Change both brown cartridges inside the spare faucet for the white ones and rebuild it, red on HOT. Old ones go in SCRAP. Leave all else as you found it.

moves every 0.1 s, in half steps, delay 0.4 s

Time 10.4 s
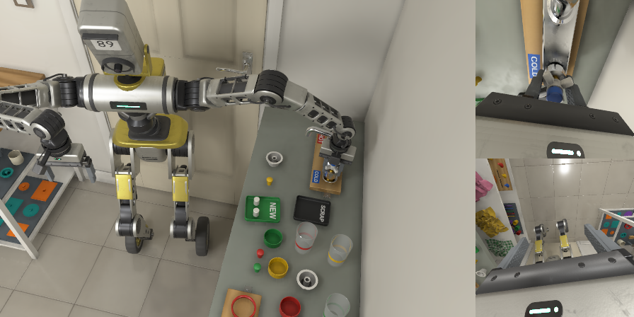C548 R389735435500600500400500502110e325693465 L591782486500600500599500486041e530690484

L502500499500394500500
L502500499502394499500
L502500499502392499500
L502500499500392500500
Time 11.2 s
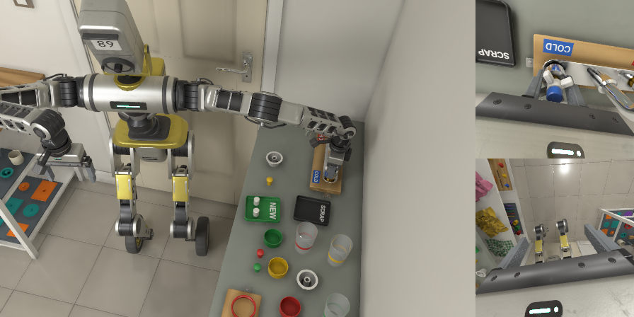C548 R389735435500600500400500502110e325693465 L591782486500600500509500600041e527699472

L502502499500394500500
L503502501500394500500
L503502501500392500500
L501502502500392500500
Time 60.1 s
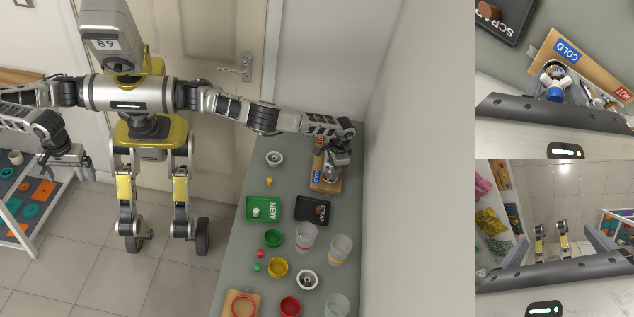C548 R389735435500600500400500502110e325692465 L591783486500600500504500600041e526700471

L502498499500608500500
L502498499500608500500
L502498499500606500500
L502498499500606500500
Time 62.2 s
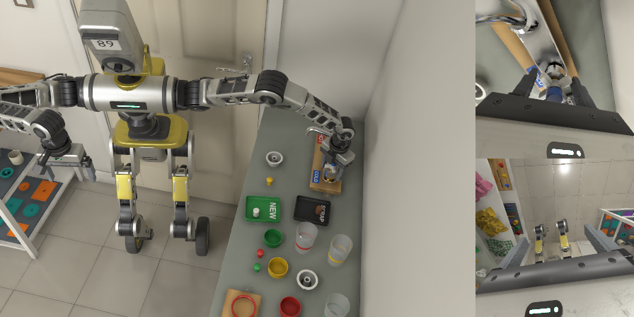C548 R389735435500600500400500502110e325692465 L591783486500600500563500422066e531688486

L500500500500394500500
L499500498500392500500
L500500500500392500500
L500500500499394498500
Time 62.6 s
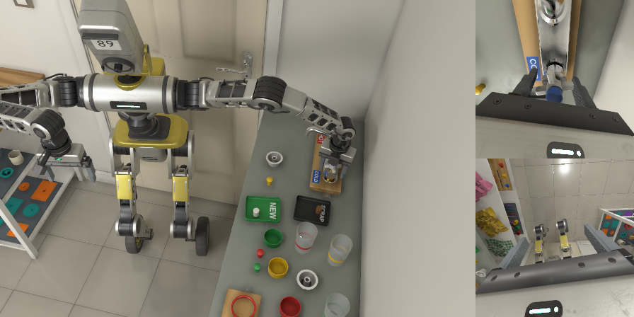C548 R389735435500600500400500502110e325692465 L591783486500600500597500475066e529691481

L500500500499394498500
L500500500500392500500
L500502500500392500500
L500502500500392500500
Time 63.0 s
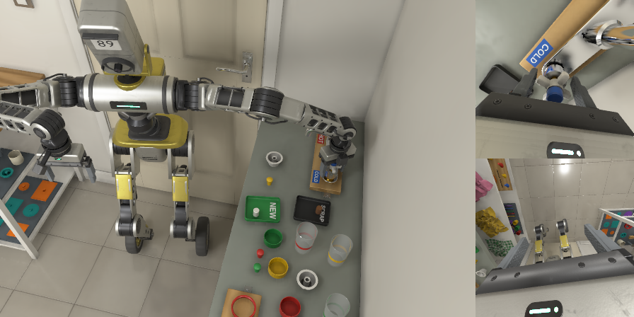C548 R389735435500600500400500502110e325692465 L591783486500600500579500562066e528696475

L500500500500392500500
L500500500500394500500
L500500500500394500500
L500500500500392500500
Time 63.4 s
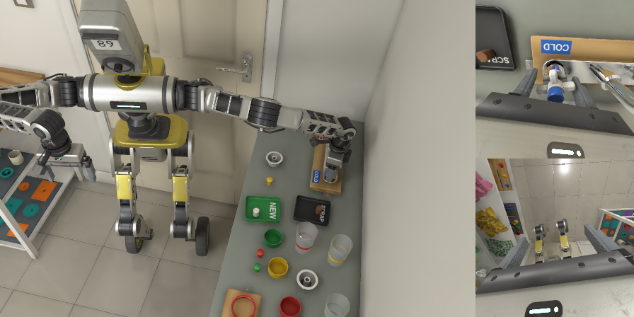C548 R389735435500600500400500502110e325692465 L591783486500600500508500600066e526701470

L500500500500392500500
L500500500500394500500
L501500502500394500500
L500500500500392500500
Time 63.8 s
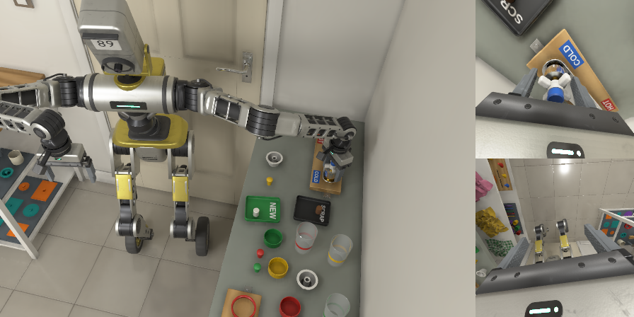C548 R389735435500600500400500502110e325692465 L591783486500600500441500581066e525706467

L500500500500392500500
L500500500500392500500
L500500500500392500500
L500500500500392500500
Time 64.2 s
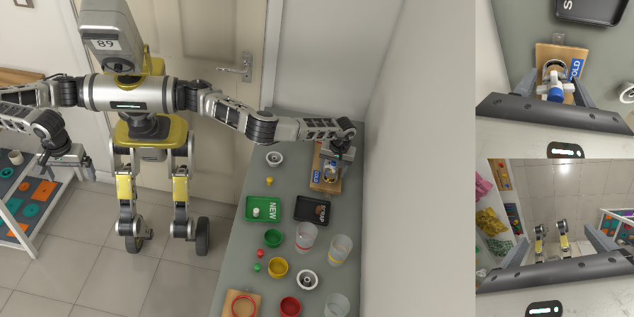C548 R389735435500600500400500502110e325692465 L591783486500600500400500502066e525710465

L500500500500418500500
L500500500500462500500
L500500500500490500500
hold
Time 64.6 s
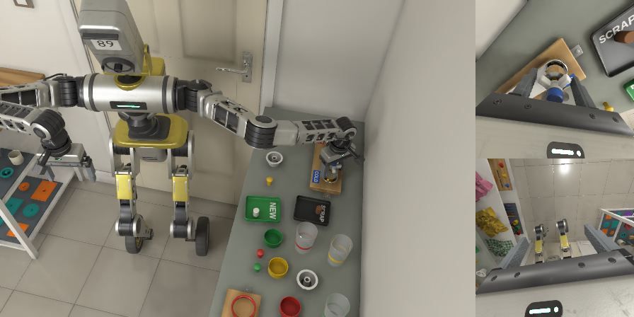C548 R389735435500600500400500502110e325692465 L592783486500600500429500430066e524713464

hold
L500500500500500500460
L500500500500500500460
L500500500500500500460
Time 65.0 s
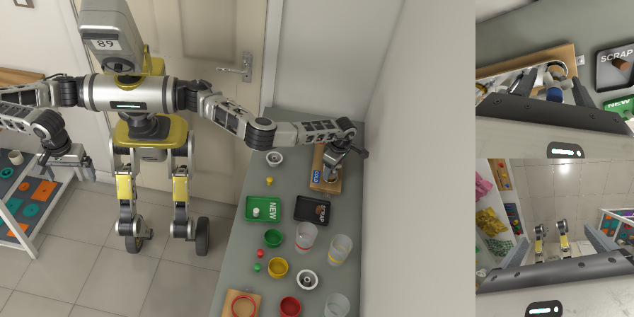C548 R389735435500600500400500502110e325692465 L592783486500600500436500423066e524714464

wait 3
L500500500500500500460
L500500500500500500490
L500500500500526500490
L500500500500568500490e500484504
L500500500500598500500
L500500500500606500500
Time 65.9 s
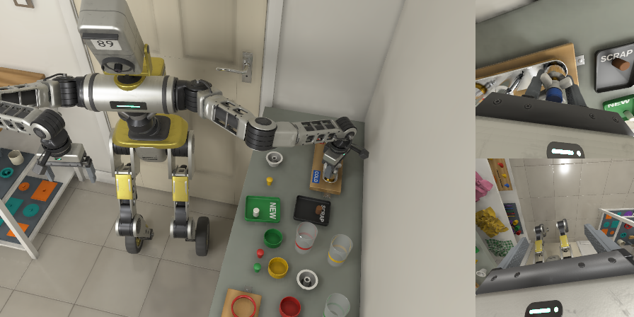C548 R389735435500600500400500502110e325692465 L591783486500600500436500423041e524714464

L500500500500608500500
L500500500500608500500
L501500502500608500500
L501500502500608500500
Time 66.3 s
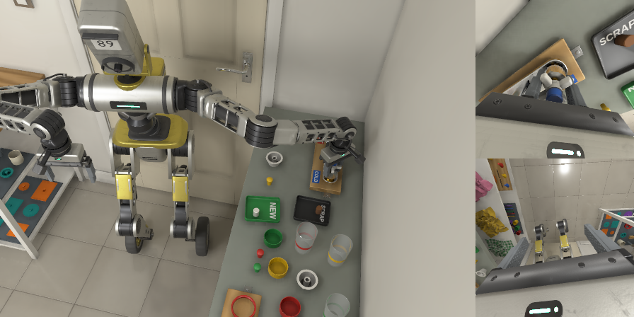C548 R389735435500600500400500502110e325692465 L591783486500600500403500477041e525711465

L501500502500608500500
L501500502500608500500
L503498501500608500500
L503498501501608502500
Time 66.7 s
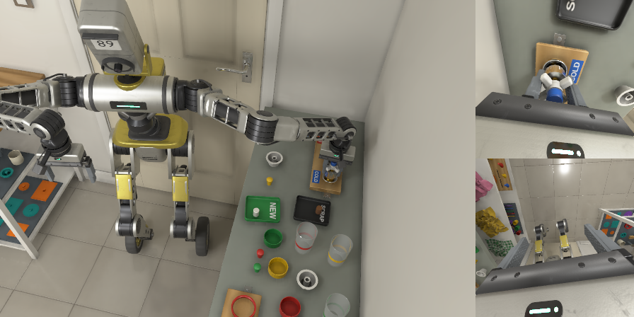C548 R389735435500600500400500502110e325692465 L591783486500600500417500555041e525707466

L503498501501608502500
L503498501500608500500e505474518
L502498499500608500500
L502498499500608500500
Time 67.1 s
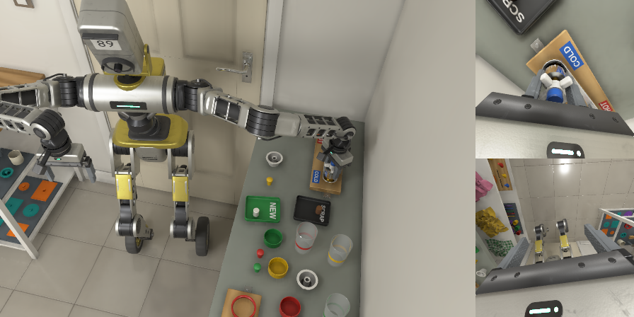C548 R389735435500600500400500502110e325692465 L591783486500600500474500596041e526703469

L502498499500608500500
L502498499500608500500
L502498499500608500500
L502498499500608500500
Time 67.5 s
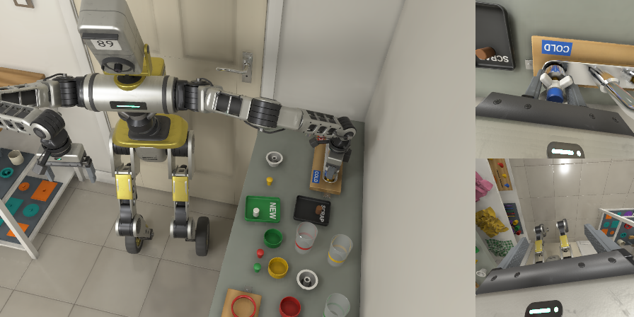C548 R389735435500600500400500502110e325692465 L591783486500600500552500585041e527698473

L502498499500608500500
L501498497500606500500
L501498497500606500500
L501498497498608501500
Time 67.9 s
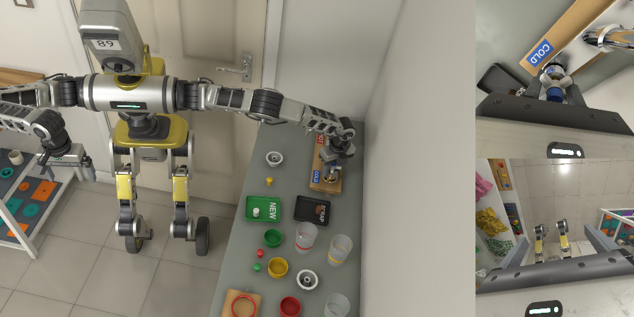C548 R389735435500600500400500502110e325692465 L591783486500600500600500510041e529694477

L501498497498584501500
L499498498498540501500
hold
hold
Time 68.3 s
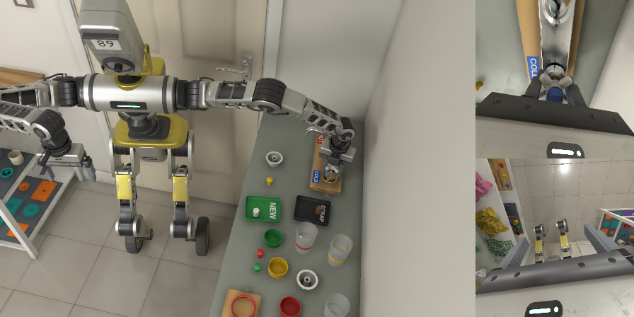C548 R389735435500600500400500502110e325692465 L591783486500600501582500443041e530690484

L499498498500500500525
hold
L500498500
hold
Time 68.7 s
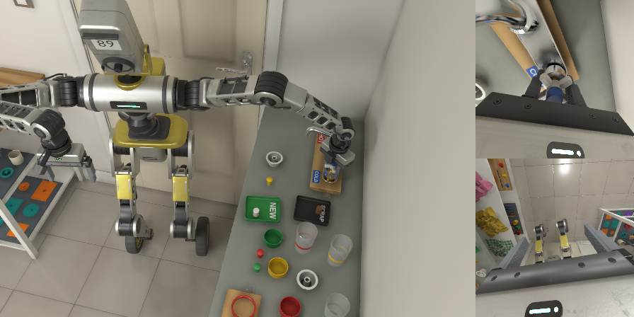C548 R389735435500600500400500502110e325692465 L592783486500600500563500422041e531689485

L501502502498492501500
L498500501500454500500
L498500501500414500500
L500500500500396500500
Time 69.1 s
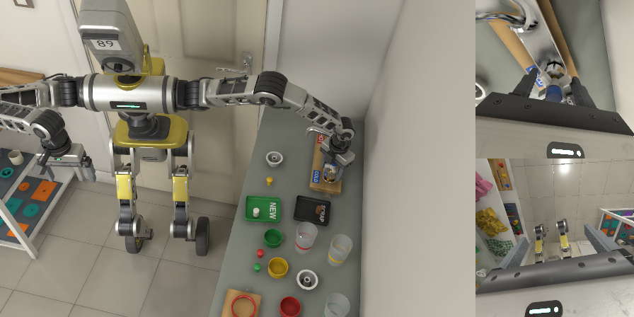C548 R389735435500600500400500502110e325692465 L592783486500600500562500422066e531689485

L500500500500392500500
L500500500500392500500
L500500500500394500500
L500500500500394500500
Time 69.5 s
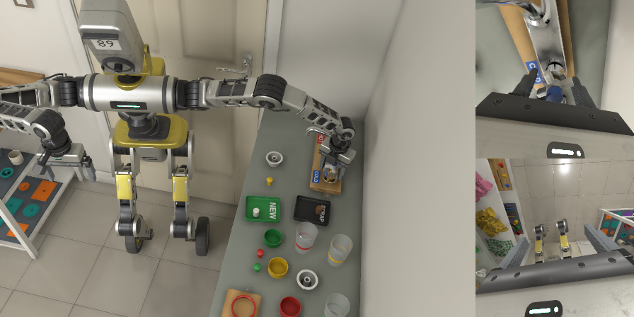C548 R389735435500600500400500502110e325692465 L591783486500600500590500456066e529691481

L500500500500394500500
L500500500500392500500
L500500500499392498500
L500500500499392498500
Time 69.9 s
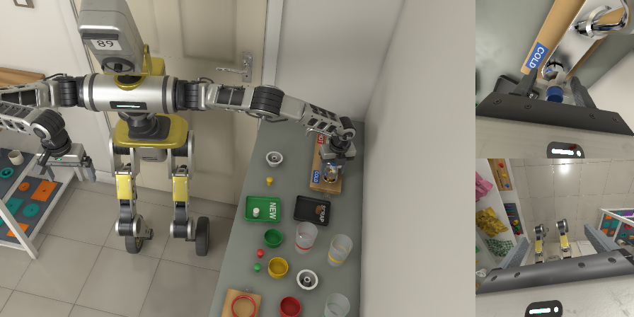C548 R389735435500600500400500502110e325692465 L591783486500600500594500535066e528696475

L500500500500394500500
L500500500501394502500
L500500500500392500500
L500500500500392500500
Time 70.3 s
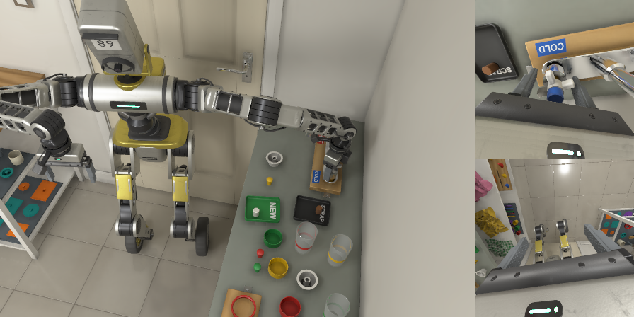C548 R389735435500600500400500502110e325692465 L591783486500600500538500593066e526701471

L500500500500394500500
L500500500500394500500
L500500500500392500500
L500500500500392500500
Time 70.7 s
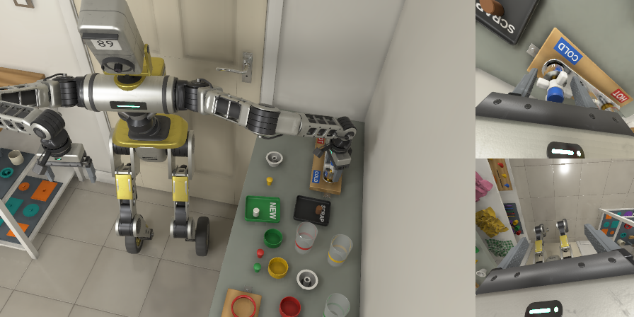C548 R389735435500600500400500502110e325692465 L591783486500600500449500586066e525705467

L500500500500392500500
L500500500500392500500
L500500500500392500500
L500500500500394500500
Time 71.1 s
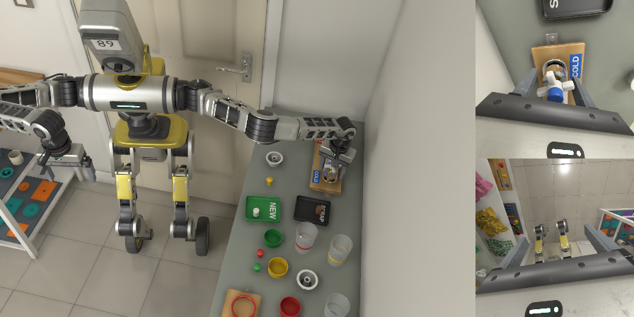C548 R389735435500600500400500502110e325692465 L591783486500600500405500532066e525709465

L500500500500400500500
L500500500500438500500
L500500500500478500500
hold
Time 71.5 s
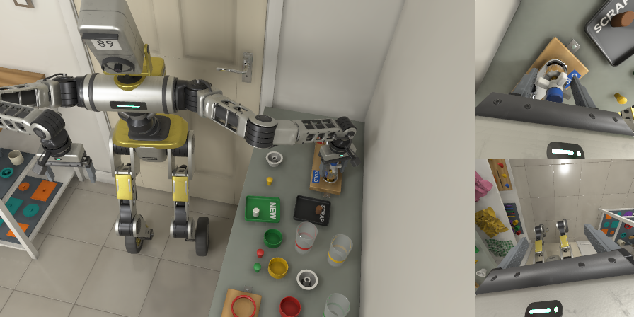C548 R389735435500600500400500502110e325692465 L591783486500600500412500453066e524713464

hold
L500500500500502500460
L500500500500502500460
L500500500500500500460
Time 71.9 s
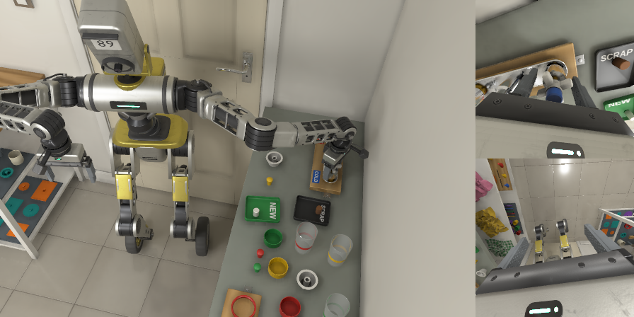C548 R389735435500600500400500502110e325692465 L591783486500600500436500423066e524714464

L500500500500500500490
L500500500500508500490
L500500500500546500490
L500500500500586500500
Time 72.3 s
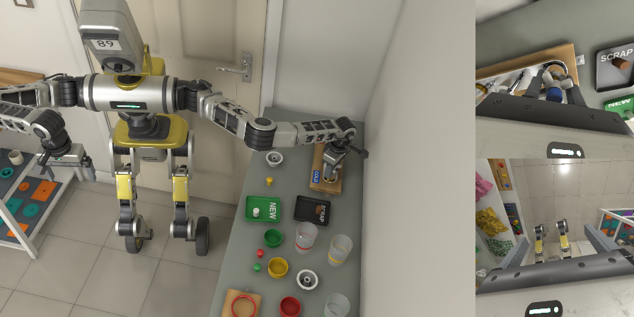C548 R389735435500600500400500502110e325692465 L591783486500600500435500424041e524714464

L500500500500604500500e503478508
L500500500500606500500
L500500500500606500500
L500500500500608500500
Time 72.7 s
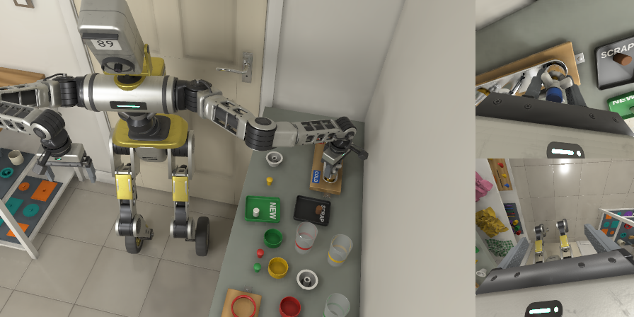C548 R389735435500600500400500502110e325692465 L591783486500600500414500449041e524713464

L500500500501608502500
L500500500501608502500
L500500500501608502500
L501500502501608502500
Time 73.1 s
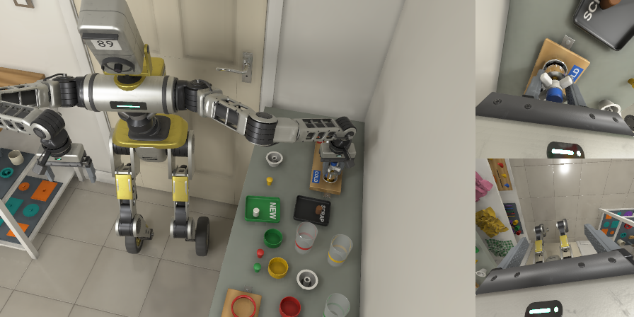C548 R389735435500600500400500502110e325693465 L591783486500600500404500528041e525708466

L503500501500608500500
L502500499500608500500
L502500499500608500500
L502500499500608500500
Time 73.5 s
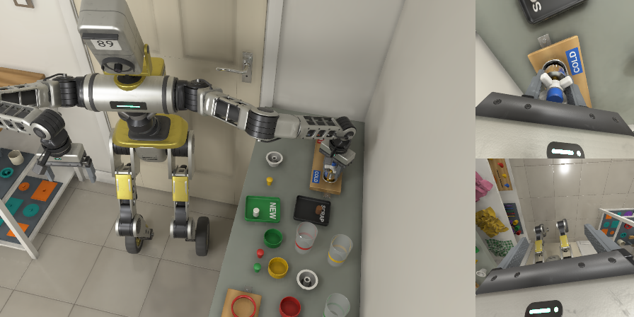C548 R389735435500600500400500502110e325693465 L591783486500600500446500584041e525705468

L502500499500608500500
L502500499500608500500
L502500499500608500500
L502500499500608500500
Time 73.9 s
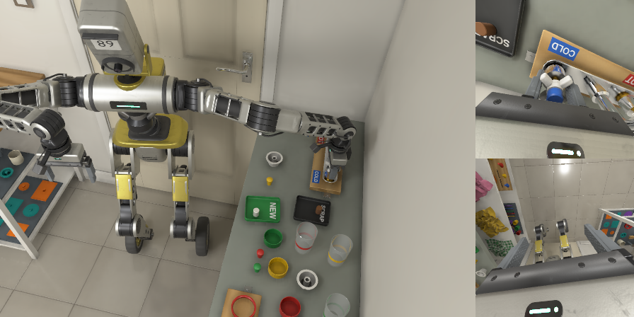C548 R389735435500600500400500502110e325693465 L591783486500600500524500597041e526701471

L502500499500608500500
L502500499500608500500
L502498499500608500500
L502498499500608500500e510476534
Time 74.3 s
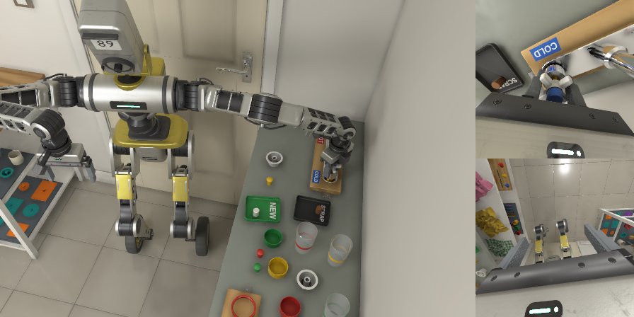C548 R389735435500600500400500502110e325693465 L591783486500600500587500549041e528696475

L502498499500608500500
L501498497500602500500
L502500499500566500490
L502500499500526500490
